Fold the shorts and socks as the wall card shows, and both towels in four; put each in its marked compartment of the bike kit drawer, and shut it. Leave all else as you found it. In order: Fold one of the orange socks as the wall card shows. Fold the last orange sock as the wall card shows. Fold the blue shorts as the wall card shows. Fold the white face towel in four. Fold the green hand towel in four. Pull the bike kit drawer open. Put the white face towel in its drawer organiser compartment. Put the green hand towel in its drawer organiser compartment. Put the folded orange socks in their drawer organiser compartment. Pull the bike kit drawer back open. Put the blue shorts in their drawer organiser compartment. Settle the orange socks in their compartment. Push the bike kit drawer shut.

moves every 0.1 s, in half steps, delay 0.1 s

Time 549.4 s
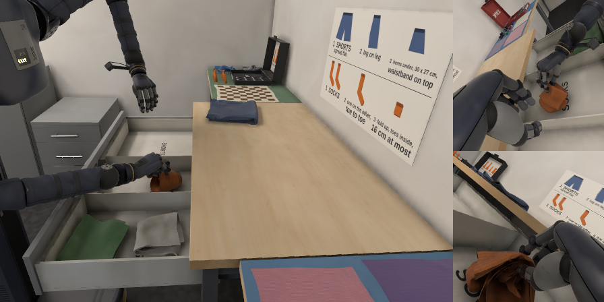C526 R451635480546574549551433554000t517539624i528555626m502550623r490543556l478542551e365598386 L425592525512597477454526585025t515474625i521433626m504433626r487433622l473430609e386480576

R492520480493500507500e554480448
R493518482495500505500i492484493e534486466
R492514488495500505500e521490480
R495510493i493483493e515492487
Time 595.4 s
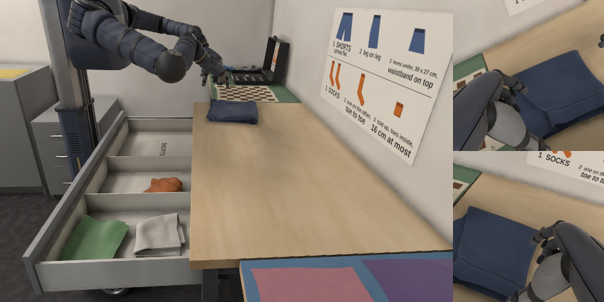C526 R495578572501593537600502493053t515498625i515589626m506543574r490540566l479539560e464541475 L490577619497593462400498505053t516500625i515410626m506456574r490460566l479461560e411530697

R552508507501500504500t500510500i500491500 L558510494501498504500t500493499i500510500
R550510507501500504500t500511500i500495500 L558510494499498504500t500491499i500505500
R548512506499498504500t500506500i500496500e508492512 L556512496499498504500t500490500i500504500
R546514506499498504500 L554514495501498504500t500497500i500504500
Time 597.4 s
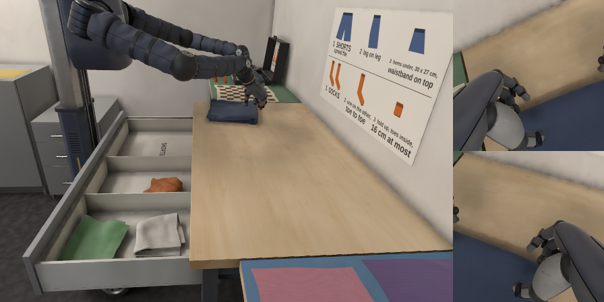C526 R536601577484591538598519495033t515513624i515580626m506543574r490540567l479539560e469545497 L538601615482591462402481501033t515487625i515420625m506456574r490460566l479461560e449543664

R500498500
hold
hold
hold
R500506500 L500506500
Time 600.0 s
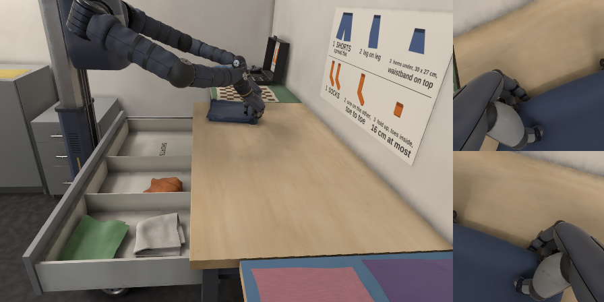C526 R535613578486591539598517494021t515521625i515571626m506543574r490540567l479539560e466551498 L536613615484591463402483500023t515479625i515427625m506456574r490460566l479461560e447548663

R496502499i500494500 L494502501t500494500i500505500
R494502499t500505500i500493500 L496502499t500494500i500505500
R494502501t500505500i500493500 L496502499t500494500i500506500
R496502501t500506499i500492499 L494502499t500493499i500506499
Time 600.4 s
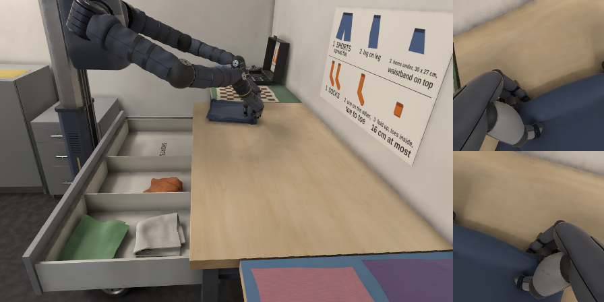C526 R534613578486591539598517494016t515524625i515567626m506543574r490540567l479539560e466552497 L535613615484591463402482500017t515475625i515430626m506456574r490460566l479461560e446548663

R496502499t500506500i501491499e503494496 L494504499t500493499i500507499
R494502499t500506500i501491499 L496504499t500493499i500507499
L498502500i500505500
Rt499507499i500496499 Lt499494499i500505500
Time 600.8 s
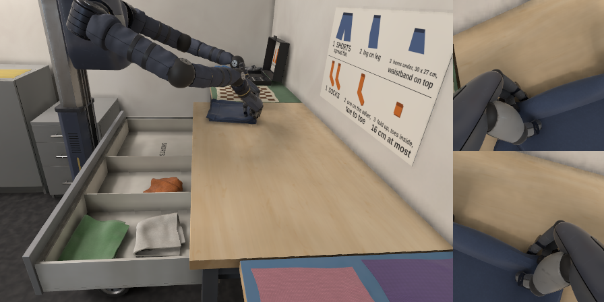C526 R532613578486591539598517494008t515528625i516560627m506543574r490540567l479539560e466551496 L534613615483591463402482500010t516471625i515436625m506457574r490460566l479461560e446548664

Ri500497499 Li500506500
Rt500510497i501489497m500500499r500500499l500500499 Lt500496500i501507500
Rt501517495i503482494m500500497r500500497l500500497 Lt500498499i501504499
Rt502521493i504477491l501500497 Lt500489497i502511496m500500499r500500499l500500499
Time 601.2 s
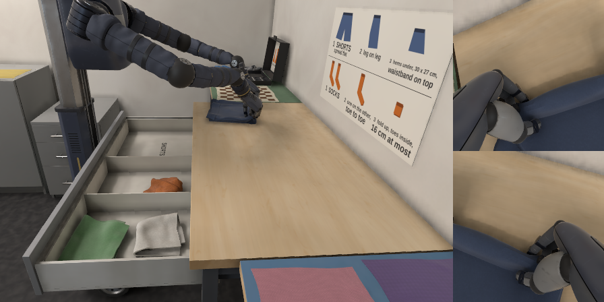C526 R532613578486591539598517494007t515530625i515560626m506543574r490540566l479539560e466551496 L534613615484591463402482500008t515470625i515438627m506457574r490460566l479461560e446548664

Rm500500497r500500497 Lt501481495i503518494m500500497r500500497l501500497
Rm500500497r500500497l501501497 Lt501477493i503521492
Rm500500497r500500497 Lm500500497r500500497l501499497
Rm500500497r500500497 Lm500500497r500500497l501500497
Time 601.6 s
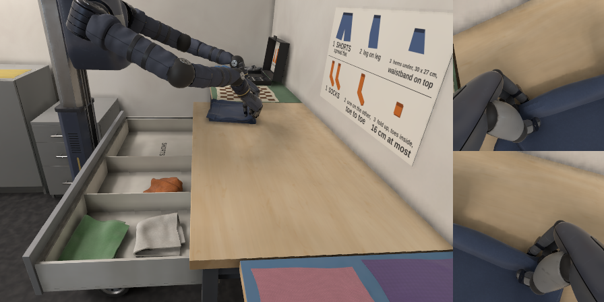C526 R532613578486591539598517494004t515531625i516557626m506543570r490540563l479539557e466551496 L533613615483591463402482500003t516467625i516442625m506456571r490460564l479461557e446548664

Rm500500497r500500497l500500498 Lm500500497l500500498
Rm500500497l500500498 Lm500500497r500500497l500500498
Rm500500497r500501497l500500498 Lm500500497r500500497l500500498
R502500500m500500497l500501498 L502502500m500500497l500499498
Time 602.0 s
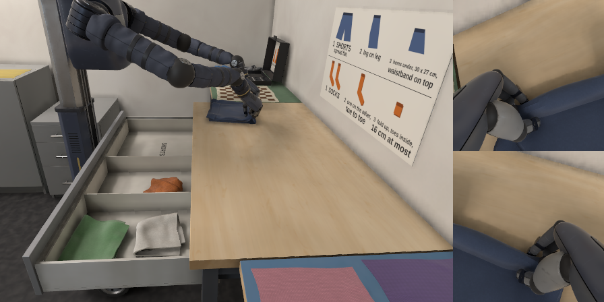C526 R532613578486591539598517494004t515532625i516557626m506544566r490540559l479540554e466551496 L533613615483591463402482500002t515467625i516442625m506456568r491460561l479460555e446548664

R502494500500500502500 L502494500m500500497r500499498l500499498
R500484500499500504500m500501498r499501499 L500484502500500502500m500500497
R498472500499500506500l500501499 L500470502499502504500m500499498r499499498l500499499
R496462501499498506500r499501499 L498462500499502506500m500499498r499499499l500499499
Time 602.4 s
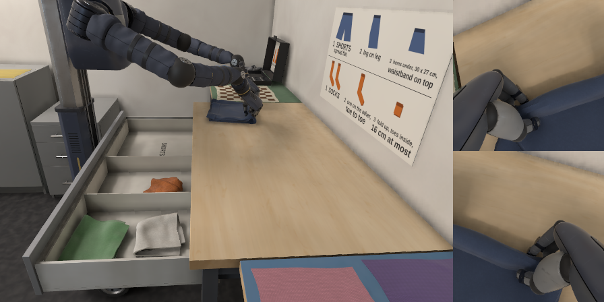C526 R532612578485591539598519494004t515532624i516557626m507544564r490541557l479541552e467550496 L533612615483591463402481501002t515466625i516442625m506456564r491459558l479459552e446547665

R494460501499500506500t502520493r500501499 L494460499501500506500r499499499
R494462499499500504500r500502499 L492462499501500506500r500499499
R494464499501500504500 L492464501r500498499
R492464501 L492464501
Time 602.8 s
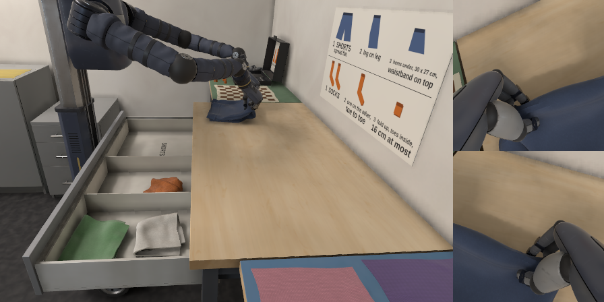C526 R531603578481591538597523494004t515532624i516556626m507545563r490542556l478542551e468547495 L532604615478590463403477501002t515466625i516442625m507455563r490458556l478458551e446543667

R488464500 L490464500500500502500
R488464500 L488464500
R486466500e506480489 L486464500
R484466499 L484464499e493478519
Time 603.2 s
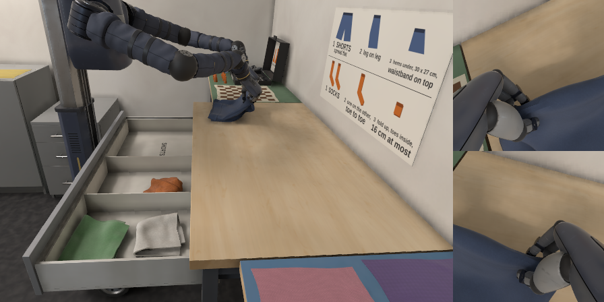C526 R528595578480590539597524494004t515532624i516556626m507545563r490543556l478542551e469543492 L529595615477590463403476501002t515466625i516442625m507455563r490457556l478458551e445539671

R484466501 L482466501
R482466501 L482468501
R482470501 L484472501
R486476500 L486476502
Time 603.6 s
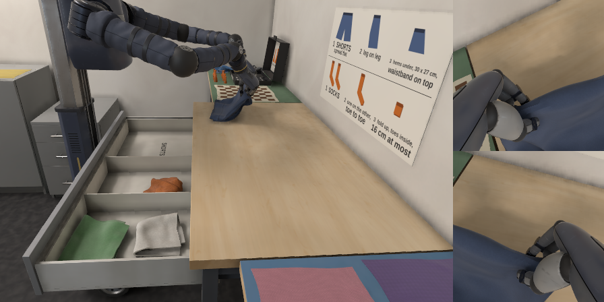C526 R525589578480590538597524494004t515532624i516556626m507545563r490543556l478542551e470540490 L526589615477590463403476501002t514466624i516442625m507455563r490457556l478458551e443536674

R490482500 L488482500
R492488501 L492488499
R496494499
hold
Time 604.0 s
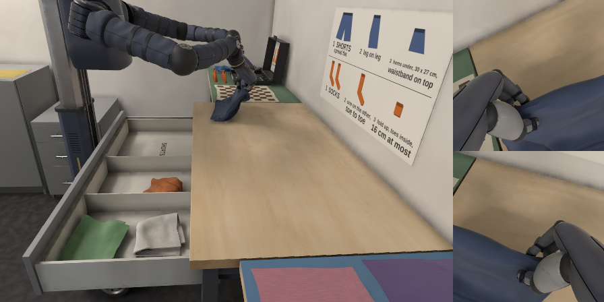C526 R522585578480590539597524494004t515532624i516556626m507545563r490543556l478542551e470539489 L524585615477590463403476501002t514466624i516442625m507455563r490457556l478458551e442535676

L500498500
hold
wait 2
R494490499 L494490501500500498500
R488480500 L488482500
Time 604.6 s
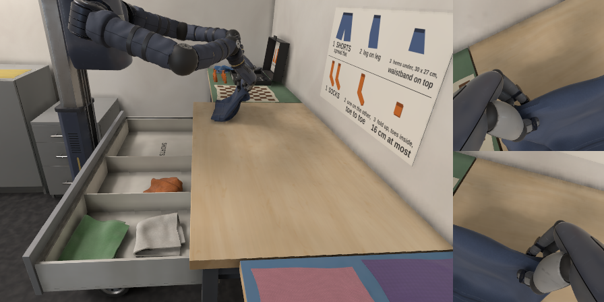C526 R522584578480590538597524494004t515532624i516556626m507545563r490543556l478542551e470539489 L523584615477590463403476501002t514466624i516442625m507455563r490457556l478458551e442535676

R480470499498500498500 L480470499500500498500
R474464496499500496500 L474462497499500496500
R474460496501498496500 L474460496499500496500
R474462496501498496500 L472464495501500496500
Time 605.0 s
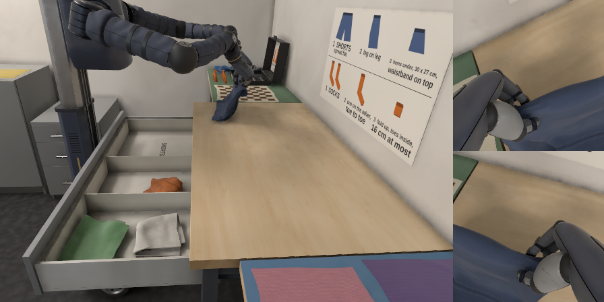C526 R519579578482591538597522494004t515532624i516556626m507545563r490543556l478542551e470537487 L520579615479590463402478501002t514466624i516442625m507455563r490457556l478458551e439533679

R474464496499498496500 L472464495501500496500
R475466494499500496500 L474464496501500496500
R475466494 L475466494499500496500
R473466493501500496500e500480488 L473466493499500496500
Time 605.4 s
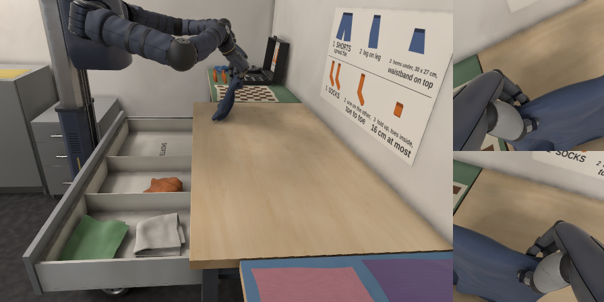C526 R513570577485591538598519495004t515532624i516556626m507545563r490543556l478542551e469534483 L514570614483591463402482501002t514466624i516442625m507455563r490457556l478458551e435530684

R473466491499498496500 L471466491501498496500
R474466487499498496500 L470466489501498496500
R474464483501496496500 L471466483499498496500
R473464479501496494500 L471464479499498496500e495482507
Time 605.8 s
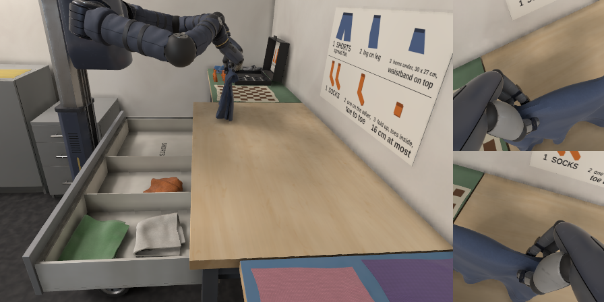C526 R508564575487592537599516495004t515532624i516556626m507545563r490543556l478542551e469530480 L508564612486592463401485500002t514466624i516442625m507455563r490457556l478458551e433528686

R474466475499498494500 L472466477501498496500
R474470473499498496500 L472470473501498494500
R477476472501498496500 L473476471
R477482470501498496500 L473482471501500496500
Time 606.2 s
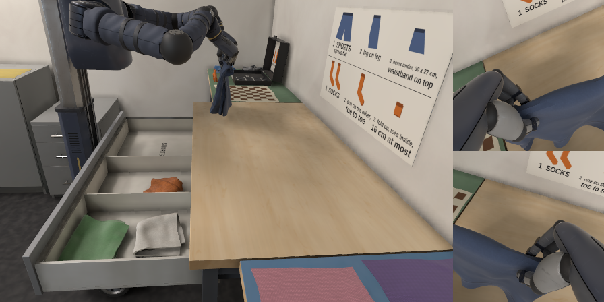C526 R502557570491592537599511497004t515532624i516556626m507545563r490543556l478542551e467528474 L502557607491592462401489498002t514466624i516442625m507455563r490457556l478458551e432525687

R479490470499496496500 L475490469499498496500
R481496468 L475496467499498496500
R482498466500496498500 L478498466500498498500
R482498464500496498500e476496461 L478500464500496498500
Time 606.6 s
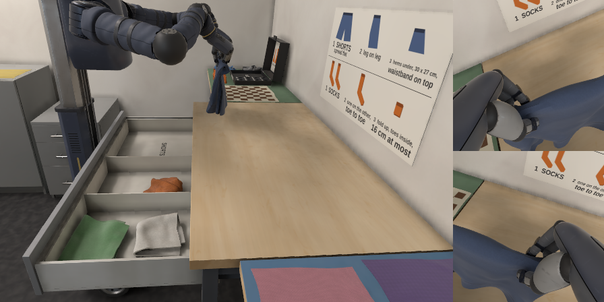C526 R498554563493593537600508499004t515532624i516557626m507545563r490543556l478542551e464527467 L497554600494592462400492496002t514466624i516442625m507455563r490457556l478458551e433524686

R483500460500496498500e473494459 L478500462500496498500
R485500459500496498500e471494458 L479500460500496498500
R487498461 L483498460
R490498464500498498500 L486498465500498498500
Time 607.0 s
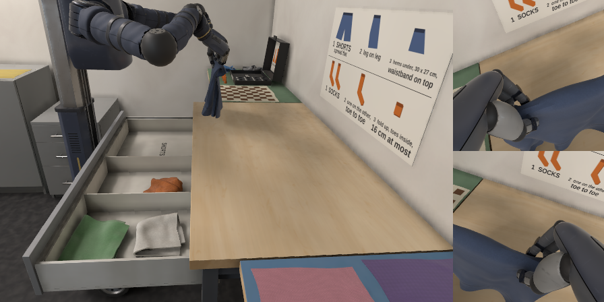C526 R494554554493593537600506502004t515532624i516557626m507545563r490543556l478542551e456526456 L492555591497592462400494493002t514466624i516442625m507455563r490457556l478458551e439525681

R493498472 L489498472
R494500479498498500500 L489500480500498498500
L495500491
L498500498
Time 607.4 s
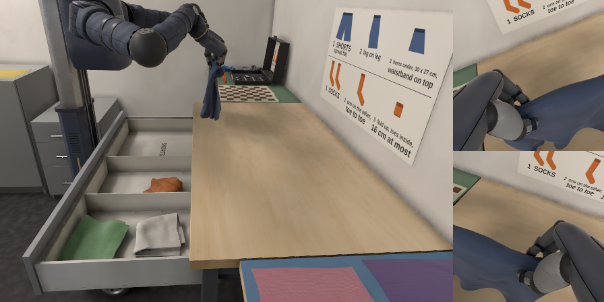C526 R492554548494593537600505503004t515532624i516557626m507545563r490543556l478542551e453526452 L490554585498593462400495492002t514466624i516442625m507455563r490457556l478458551e442526678

hold
hold
hold
hold
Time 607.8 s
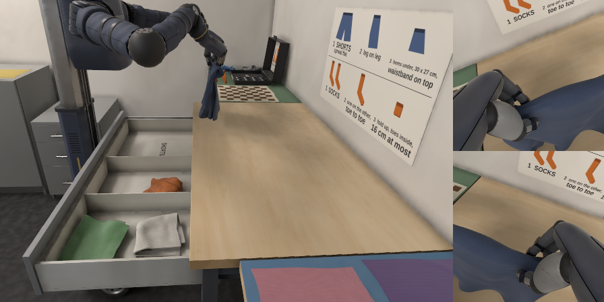C526 R492554548494593536600505504004t515532624i516557626m507545563r490543556l478542551e452526452 L490555585498593462400495492002t514465624i516442625m507455563r490457556l478458551e443526678

hold
B494500500
B483500500
R494496499 B471500501
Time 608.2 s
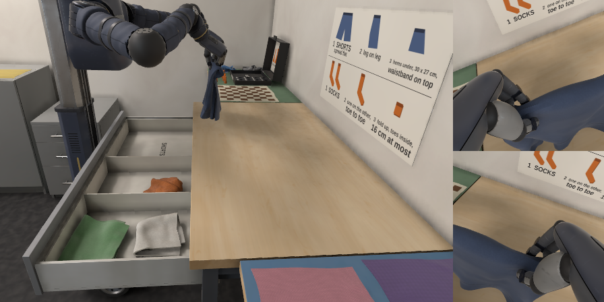C526 R492555548493593536600506504004t515532624i516557626m507545563r490543556l478542551e452526452 L489555585498593462400495492002t514465624i516442625m507455563r490457556l478458551e442526678

B461500501
B451500501
B444500501
B439500501
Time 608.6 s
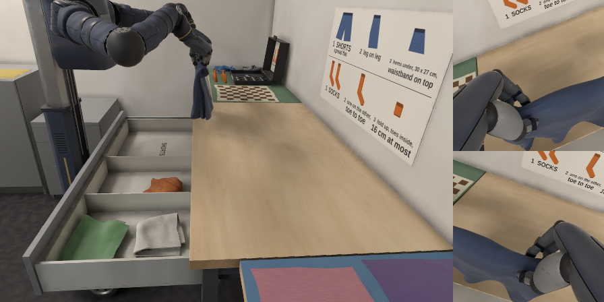C526 R475554547493593536600506504004t515532624i516557626m507545563r490543556l478542551e436526451 L473555584498593462401495491002t514465624i516442625m507455563r490457556l478458551e425526676

B436500501
B435500501
B437500501
B441500501
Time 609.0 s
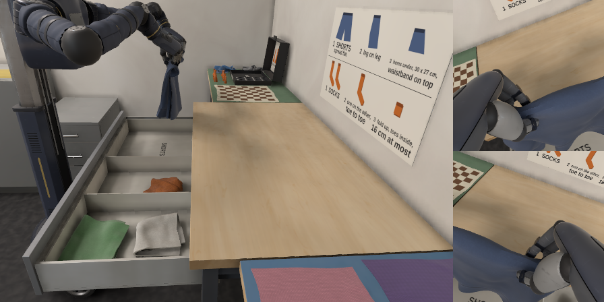C526 R448554545493593536600505504004t515532624i516557626m507545563r490543556l478542551e409526449 L445555582499593462401495491002t514465624i516442625m507455563r490457556l478458551e397526674

B448500502
B456500502
B466500501
B477500500
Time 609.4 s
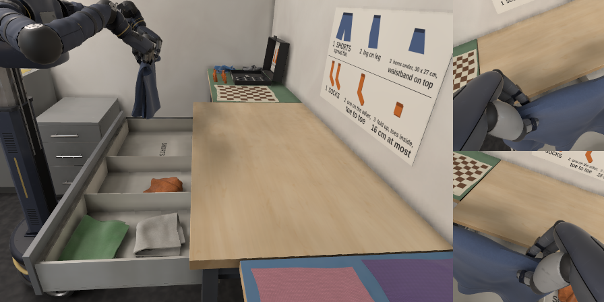C526 R422554543494593536600505505004t515532624i516557626m507545563r490543556l478542551e383526447 L419554580499593462401495490002t514465624i516442625m507455563r490457556l478458551e370526672

B488500500
hold
hold
hold
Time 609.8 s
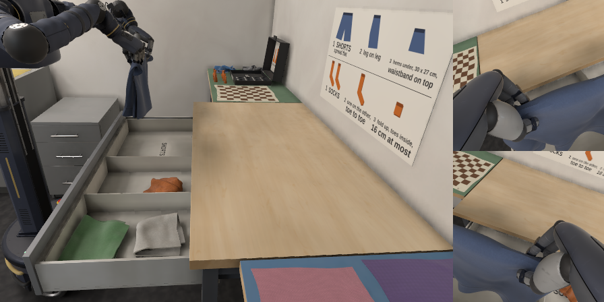C526 R418554543494593536600505505004t515532624i516557626m507545563r490543556l478542551e380526446 L415554580499593462401495490002t514465624i516442625m507455563r490457556l478458551e367526672

hold
hold
hold
R500500500
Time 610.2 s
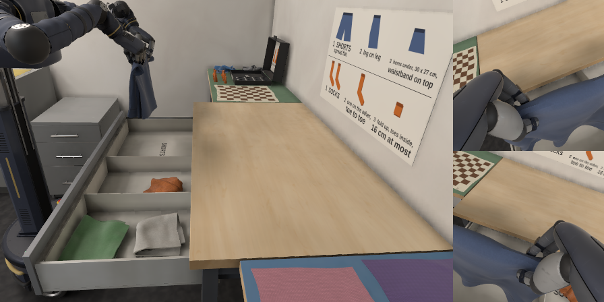C526 R418554543493593536600505505004t515532624i516557626m507545563r490543556l478542551e380526447 L415554580499593462401495491002t514465624i516442625m507455563r490457556l478458551e367526672

hold
hold
hold
hold
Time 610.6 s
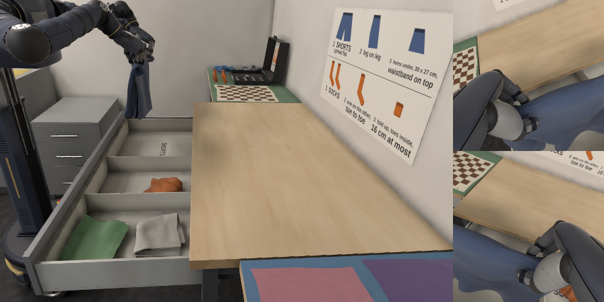C526 R418554543493593536600505505004t515532624i516557626m507545563r490543556l478542551e380526447 L416555580499593462401495491002t514465624i516442625m507455563r490457556l478458551e367526672

hold
hold
hold
hold
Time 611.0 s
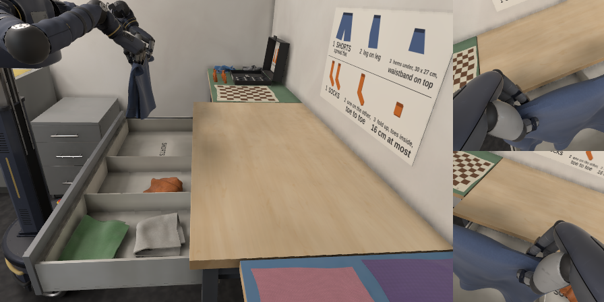C526 R418554543493593536600505505004t515532624i516557626m507545563r490543556l478542551e380526447 L415555580499593462401495491002t514465624i516442625m507455563r490457556l478458551e367526672

hold
hold
hold
hold
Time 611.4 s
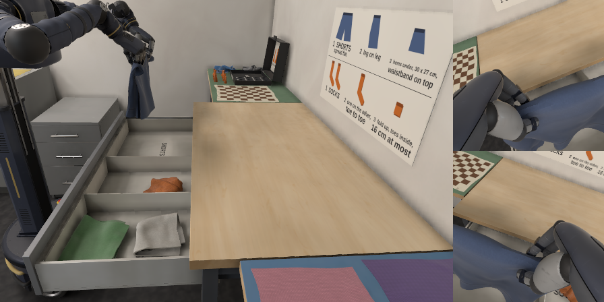C526 R418554543493593536600505505004t515532624i516557626m507545563r490543556l478542551e380526447 L415554580499593462401495491002t514465624i516442625m507455563r490457556l478458551e367526672

hold
hold
hold
hold
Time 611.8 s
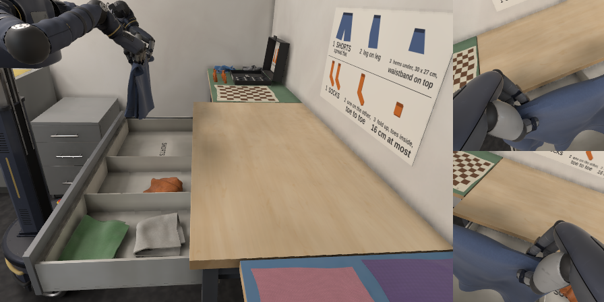C526 R418554543493593536600505505004t515532624i516557626m507545563r490543556l478542551e380526447 L415555580499593462401495491002t514465624i516442625m507455563r490457556l478458551e367526672

hold
hold
hold
hold
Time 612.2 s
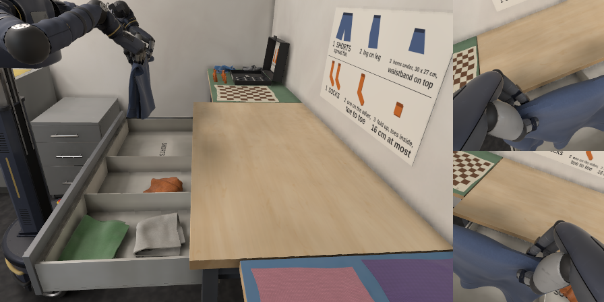C526 R418554543493593536600505505004t515532624i516557626m507545563r490543556l478542551e380526447 L415555580499593462401495491002t514465624i516442625m507455563r490457556l478458551e367526672

hold
hold
hold
hold
